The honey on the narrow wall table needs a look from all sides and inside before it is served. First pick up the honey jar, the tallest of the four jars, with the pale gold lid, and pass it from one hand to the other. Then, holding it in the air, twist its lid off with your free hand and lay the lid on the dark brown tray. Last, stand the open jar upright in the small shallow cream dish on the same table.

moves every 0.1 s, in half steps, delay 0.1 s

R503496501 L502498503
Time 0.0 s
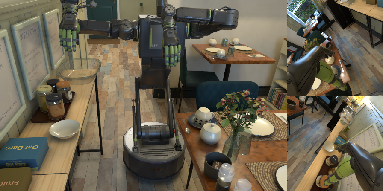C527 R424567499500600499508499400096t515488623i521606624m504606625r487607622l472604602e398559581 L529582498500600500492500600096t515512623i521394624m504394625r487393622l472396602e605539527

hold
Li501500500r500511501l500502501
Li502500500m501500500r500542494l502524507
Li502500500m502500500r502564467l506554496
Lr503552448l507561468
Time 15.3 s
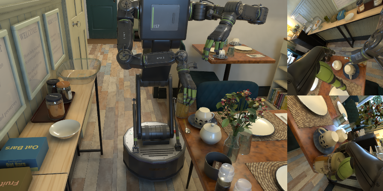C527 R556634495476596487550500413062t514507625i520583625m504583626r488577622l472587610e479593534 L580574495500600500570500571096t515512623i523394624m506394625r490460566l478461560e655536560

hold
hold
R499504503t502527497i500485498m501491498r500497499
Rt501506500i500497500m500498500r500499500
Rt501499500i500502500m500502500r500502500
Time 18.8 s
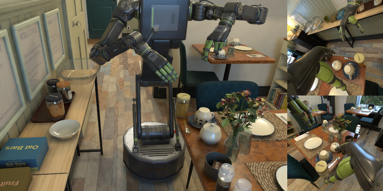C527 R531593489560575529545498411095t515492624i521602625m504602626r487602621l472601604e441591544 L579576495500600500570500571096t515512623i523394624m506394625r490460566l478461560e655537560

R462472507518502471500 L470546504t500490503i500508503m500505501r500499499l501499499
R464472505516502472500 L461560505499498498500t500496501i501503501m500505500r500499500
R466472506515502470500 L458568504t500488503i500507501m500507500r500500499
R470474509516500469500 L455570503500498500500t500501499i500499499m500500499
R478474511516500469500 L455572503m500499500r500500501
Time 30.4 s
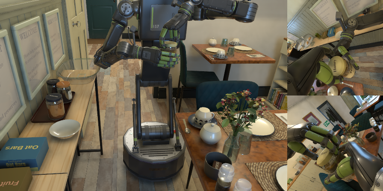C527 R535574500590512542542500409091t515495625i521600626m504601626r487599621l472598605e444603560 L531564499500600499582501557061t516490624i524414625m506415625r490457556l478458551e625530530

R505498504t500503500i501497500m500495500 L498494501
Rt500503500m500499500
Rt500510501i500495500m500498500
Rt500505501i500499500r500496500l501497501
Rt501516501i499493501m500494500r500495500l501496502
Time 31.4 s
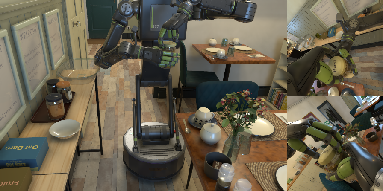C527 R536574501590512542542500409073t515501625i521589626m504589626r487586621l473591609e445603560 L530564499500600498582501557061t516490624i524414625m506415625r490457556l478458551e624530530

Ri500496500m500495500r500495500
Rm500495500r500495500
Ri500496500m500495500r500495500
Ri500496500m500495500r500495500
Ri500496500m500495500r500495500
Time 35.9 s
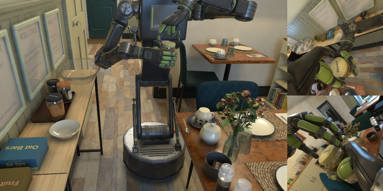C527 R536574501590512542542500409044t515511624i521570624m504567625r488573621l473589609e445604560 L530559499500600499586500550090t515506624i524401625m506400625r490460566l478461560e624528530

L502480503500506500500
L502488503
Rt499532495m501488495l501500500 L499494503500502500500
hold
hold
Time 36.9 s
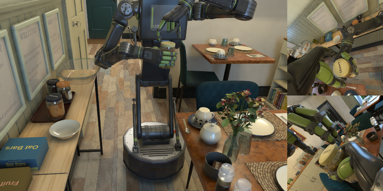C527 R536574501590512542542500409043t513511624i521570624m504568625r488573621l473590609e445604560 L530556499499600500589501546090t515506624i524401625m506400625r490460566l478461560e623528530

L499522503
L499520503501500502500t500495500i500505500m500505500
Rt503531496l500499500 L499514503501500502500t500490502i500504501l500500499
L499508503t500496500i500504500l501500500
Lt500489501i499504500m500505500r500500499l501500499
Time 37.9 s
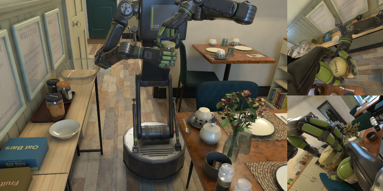C527 R536574501590512542542500409043t515511624i520570624m504567625r488573621l473589609e445604560 L530562499496600501589503546068t515494625i524409626m506411625r490460566l479461559e625532530

Lt500496500i500504500m500505500
Li500505500m500505500
Lt500502500m501501500
Lt500497500i500501500m500502500
Ri500481496r500496499l501501500 Lt501480499i499508500m500509499r500500498l500499498
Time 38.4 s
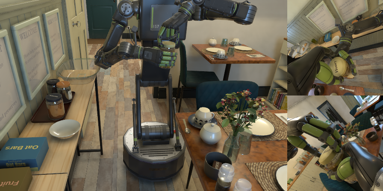C527 R536574501590512542542500409043t516511624i520570624m504567625r488573621l473589609e445604560 L530562499496600501589503546063t515493625i524414625m506415625r490460566l479461560e625532530

Lt502464494i499515499m500516497r500500497l501500497
Lt503459490i499519498m500519495l501500497
Lt502460490i499519498m500519495r500500497l501500497
Lt502460489i498521497m499522494r500500497
Lr500500497l500500498
Lt502460489r500500497l500500498
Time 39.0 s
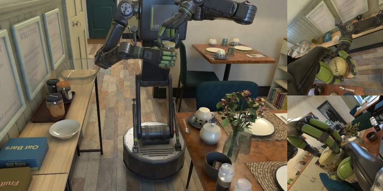C527 R536574501590512542542500409043t514512624i521571625m504568625r487573621l473590609e445603560 L530562499496600501589503546058t516489625i524415625m506416625r490460561l479461555e625532530

hold
Lm500521495r500499497l500499498
L499496503500496500500
L496496500500484500500
L491496501500474500500r499499498l500499498
L494496501500482500500
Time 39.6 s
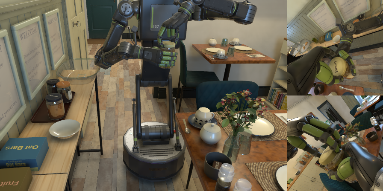C527 R536574501590512542542500409043t514512624i521571625m504568625r487573621l473590609e445603560 L529562499496600501585502553058t513490624i524417625m506417625r490459558l479460553e624531530

hold
Rt504531496m500489496l499500500 Lt509458490i497518498r500498499l500499499
hold
Rt504532495l500497501 L498496501499494503500t511458490
L497496499501482502500
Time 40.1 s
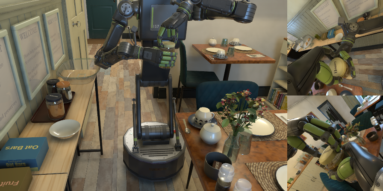C527 R536574501590511543543500410043t514512624i521571625m504568626r487573621l472590609e445603560 L529562499496600502582502558058t511491624i524418626m506417625r490457556l478458550e624530530

Ri500480495m501488495r500495499l500499500 L495496499500472500500
L495496499498478501500t513457489
Lt516457489
Lt518457489
Rt505530496l500497501 Lt519456489
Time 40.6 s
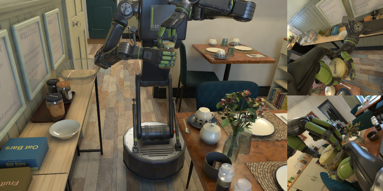C527 R535574501589511544544500410041t514513623i521571625m505568626r487574621l472589609e445603559 L528562499496600501575502566058t508491624i525419626m507417625r490457556l478458550e623529529

L500496500500492500500
Rt506530496l500499500 L499496498500480500500t519456489
L496496498499470503500t520456488
Ri499482496m500490496r500495499 L496496498499476503500e492484498
Lt520456488i496517497
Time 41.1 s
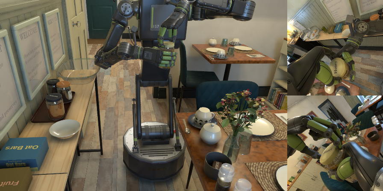C527 R535574501589511544544500410039t514514623i521570624m505565625r487572621l472588609e445603560 L528562498496600501566501575057t511491624i525418626m506419625r490457556l478458550e622527529

hold
Lt520456488i496518497m499518495
L497496502500492500500
L496496500500480500500
Rt507530496m500492497r500494498l500499500 L493496500501468502500
L492496502499476503500t520456488m499516496
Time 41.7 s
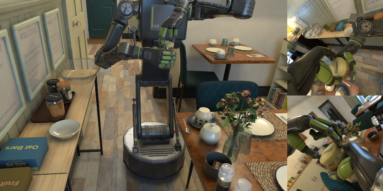C527 R535574501589511544544500410039t513514623i521570624m505565625r487572621l472588609e445603560 L528562497497600502560501580057t511491624i524419626m506420625r490457556l478458550e620525529

hold
hold
hold
Rt508530496i500484497l499498500 L493496504501478502500
L490496506501466502500
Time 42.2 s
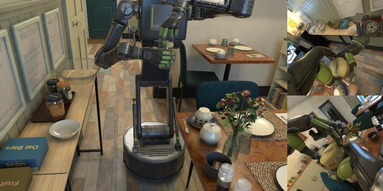C527 R535574501589511544544499410038t514514623i521569624m505564624r488571621l472587609e445603560 L528562497497600502552500585056t510491624i524419625m505421625r490457556l478458550e619524528

L490496506499474503500
hold
Rt508530496m500495498l500498500 L495496503
L497496502500492500500
L495496503
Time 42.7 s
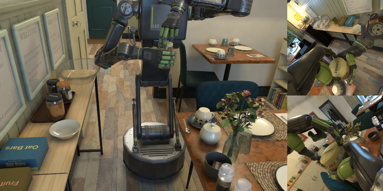C527 R535574501589511544545499410038t515514623i521569624m505563624r488570621l472585609e445603560 L527562498497600501545500589056t507490624i524419625m505421625r490457556l478458550e617523528

Lt524456488i495518497
Rt508530496l500498500 L493496504501490502500
L491496505501478502500
L491496505501468502500
Rm500497499r500495499l500498501 L491496505501474502500
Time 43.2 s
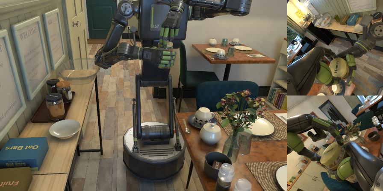C527 R535574501589510544545499411036t516514623i522569624m505562624r488569621l472583609e445603560 L527562498497600501536500593056t505490623i523419625m505420625r490457556l478458550e614521527

hold
hold
Ri499485497m500498499l501500500
L496496505499488503500
L494496506501476502500
L491496505501466502500
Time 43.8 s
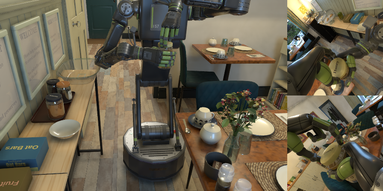C527 R535574501589510545545499411037t517514623i521569624m505562624r488569621l473584609e445603560 L526562498496600501531500595056t504490623i523419625m505420625r490457556l478458550e613521526

L493496504500472500500m498518495
Rt505530495m500499499r500495498
hold
hold
L498496504501476502500
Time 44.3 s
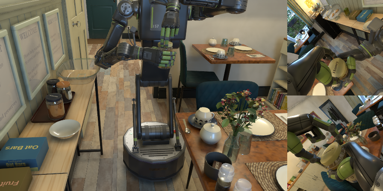C527 R535574501589510545545499411036t517514623i521569624m505562624r488568621l473584609e445603560 L526562498497600501521500598056t502490623i523419625m504419625r490457556l478458550e610519526

L498496504501464502500
L495496503501472502500
Rt504529496m500499500
hold
Lm501517496
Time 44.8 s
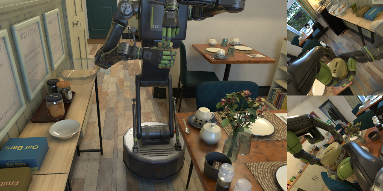C527 R535574501589510544545499410037t517514623i521568624m505562624r488568621l473584609e445603560 L526562498497600501507499600056t507490624i521418625m502420625r490457556l478458550e608518525

L494496506501490502500m502515497
L490496506501482502500t513457487m503513497
L487496505501474502500
Rt502529496 L486496504501480502500t509458488i502521497m502514496
Lt507459488m502515496
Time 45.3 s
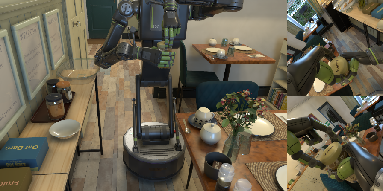C527 R534574500590510542542500409036t518514623i521568624m505562624r488568621l473584609e444604561 L527562498498600501493499600056t522489625i518416625m502420625r490457556l478458550e603516525

Rt500530496i499483496m500496498r500497500l500497501 Lt497459489i504520497m503517495
hold
L491496505500498504500
R514500508499504505500i500485496m500497498r500495499l500499500 L495496508500484504500t507460489
R513500506499510505500 L500496507501472502500t511460489i499521497m501519495e475480501
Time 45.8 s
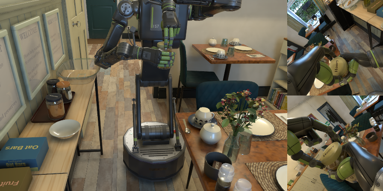C527 R535574500591510541541500409036t516513623i520567623m505561624r488569621l473584609e444604561 L526562498497600501488499599057t511489624i523416625m504418625r490457556l478458550e602516524

R510500505499512505500 L502496508500466500500t514460490m501520495e472458508
R508498505498514504500 L502494508500462500500t515460489e469450511
R507498503498514504500 L500494507501462502500e465456512
R508498502499514505500 L499494505501462502500t511459488i498521497m500519495e462460511
R508498502498514504500 L496494505501462502500e460466510
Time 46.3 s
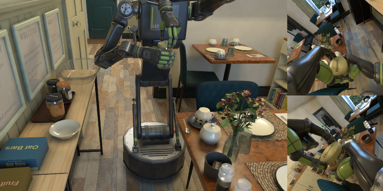C527 R535574499595511529529501404036t517514623i520566623m505561623r488568621l472583609e444605565 L528562499498600499456500590057t519489625i522416625m505419625r490457556l478458550e594505527

R509498504498514504500 L496496505498462501500t509459489e456466512
R508500502498514504500 L496496505498462501500
R509498504497514502500t502530495i500487498m500498499r500495499l500498500 L496494505501462502500
R510500505498516501500 L495496503501462502500e468514493
R509498504499516503500 L495496503499462503500
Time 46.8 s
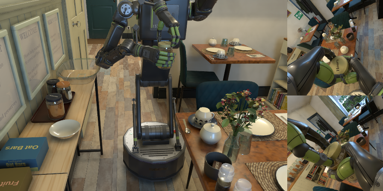C527 R536574498598512517517501401036t517514623i520567623m505562623r488568621l473583609e446607569 L528562500500600498428501569056t523488625i521415625m504419625r490457556l478458550e584501528

R509498504498514504500i500484497l500498500 L495496503499462503500
R508496505497516502500 L497496502501462502500
R509498507498516501500 L496496500500462500500
R509496507498514504500 L496496500498462501500
R508496505498514504500 L498498501498464501500
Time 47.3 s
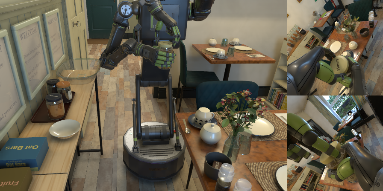C527 R536574497599512503503502400036t517514623i521568624m505562623r487568621l472582609e452611574 L527562500501600498408501539055t530487624i520414625m504421625r490457556l478458550e576504528

R503496501499516503500 L502500503500466500500t496462490i500523497m501515495e476502503
Rr500494498l500497500 L502498503500478500500
R501496502 Lt494462490
hold
Rr501495499l501497501 Lt493462490
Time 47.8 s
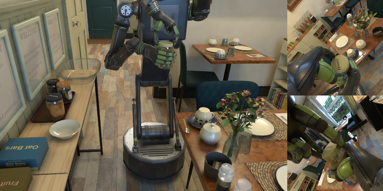C527 R536575497599513495495501400036t517514623i521568624m505562623r487567621l472581609e456613577 L526562500501600497402502520054t531487624i520415625m504422625r490457556l478458550e573504528

hold
hold
Rl500498500 Lt494462490
R504494502 L503498505
hold
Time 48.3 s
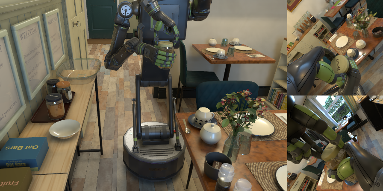C527 R536574497599513495495501400036t517514623i521568624m505562623r488568621l473582609e456613576 L526562500501600498402502520055t528487624i520414625m504421625r490457556l478458550e573504528

R502496503
hold
hold
Lt497480497i500512500m501509498
Lt501500500i500501500m500501500
Lt500502500i500498500m500498500
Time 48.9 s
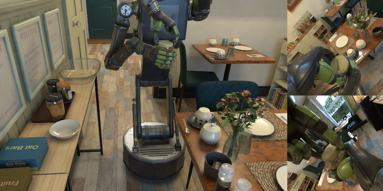C527 R537574497599513495495501400036t517514623i521568624m505562623r488568621l473582609e456613576 L526562500501600498402502520056t526488625i520414625m504420625r490457556l478458550e573504528

Lt500503500i500496500m500496500
Lt497511499i500489500m500489500r500501502l500501501
Rt503530496m500499500r500494498l500497501 Lt492513499i502488500m501486500r500504503l501502505
Lt491508500i503494500m502492500r500501505l500501504
Lt492501500i503503500r500501504l501501506
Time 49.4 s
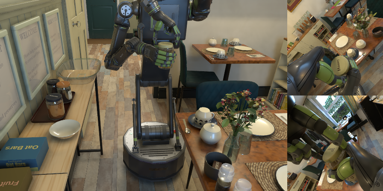C527 R537574497599513495495501400036t517514623i521568624m505562624r488567621l472582609e456613576 L526562500501600498402502520081t522501624i521402625m504408625r490459558l478460553e573504528

Rr500495498l500499500 L501498497i501506500r500499505
L500498488t497498500r500501505l501501504
L502498487t498493500i500506500m500505500r500501504
L501498495i501506500
Rt504531495r501496499l501497500 Lt500494500i501506500m500505500l500500501
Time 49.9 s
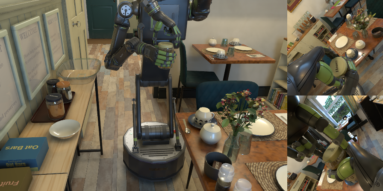C527 R537574497599513495495501400037t516514623i521568624m505562624r487568621l472582609e456613576 L526562497501600498402502520072t515497624i523410625m506410625r490460565l479461559e572504528

L502498503t500494500i500506500m500505500
Lt500495500i500506500m500505500
Lt500499500i500501500m500505500
Lt500498500i500501500m501500500
Lt501483499i499508500m500506499r500499499l500500499
Lt502467495i499516499m500513497r500500497l501500497
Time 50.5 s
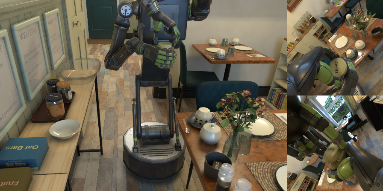C527 R537574497599513495495501400036t517514623i521568624m505562624r488568621l473581609e456613576 L526562497501600498402502520063t515493624i524415625m506415625r490460566l478461560e572504528

Lt503458490i498522497m499519495
Lr500500497
Lt503459490i498523497m500521496r500500497l501500498
Ll501500498
Lr500500497l500500498
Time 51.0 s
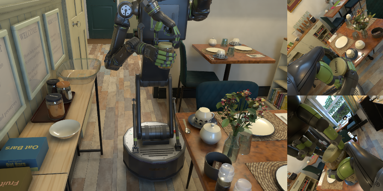C527 R537574497599513495495501400036t517514623i521568624m505562624r488568621l473581609e456613576 L526562497501600498402502520059t515490624i524416625m506416625r490460561l479461556e572504528

Lt504458489r500500497l500500498
hold
Lm499520495r500499498l500499498
L502496503
L502490503
